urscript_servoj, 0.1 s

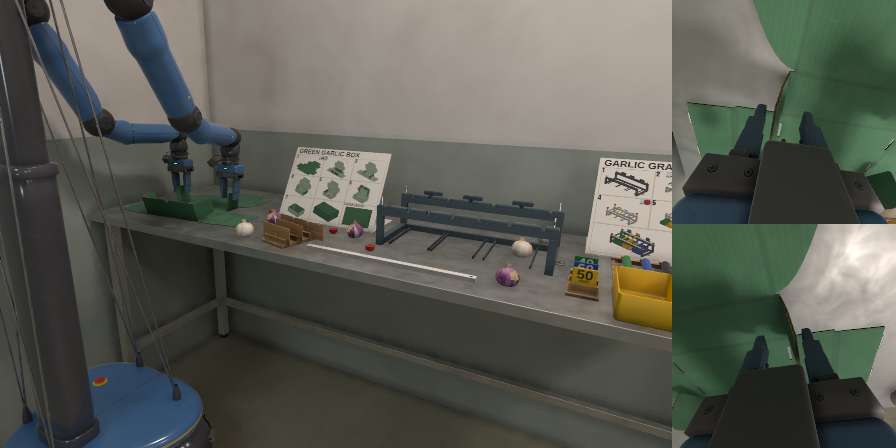R joints -15 30 51 3 -84 12, 566 -73 59, -7 3 -100, 5 -100 -3, 45. L joints -5 22 65 2 -88 8, 554 166 62, -3 -3 -100, 4 -100 2, 45. Torso joints 821. Base. Camera -747 -1230 435, 85 45 -27, 47 -88 1
servoj([-0.2655, 0.5223, 0.8853, 0.0439, -1.4686, 0.2129]) # right
rq_move(133) # right
servoj([-0.0902, 0.3795, 1.1286, 0.0284, -1.5334, 0.1333]) # left
rq_move(132) # left
set_torso([0.821])
set_base([0.000, 0.000, 0.0000])

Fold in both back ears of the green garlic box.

servoj([-0.2628, 0.6603, 0.5943, 0.0411, -1.4056, 0.2082]) # right
servoj([-0.0988, 0.4158, 1.0437, 0.0147, -1.5199, 0.1429]) # left
set_base([0.000, 0.000, -0.0001])
